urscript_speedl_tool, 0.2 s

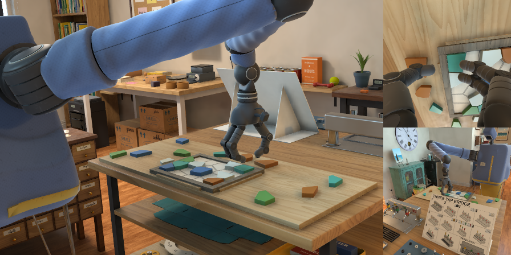R 147 441 1427, -2 100 -1, -86 -2 -52, 49, tips 0 -37 160, 15 35 162, -15 35 162. Camera 1341, -1 23 97, 100 6 0

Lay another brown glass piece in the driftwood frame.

speedl(in_tool([-0.039, -0.221, 0.003, 0.02, 0.03, 0.22]), a=5)
rq_move(169)
set_thumb([0.000, 0.000, 0.000])
set_index([0.000, 0.000, 0.000])
set_middle([0.000, 0.000, 0.000])
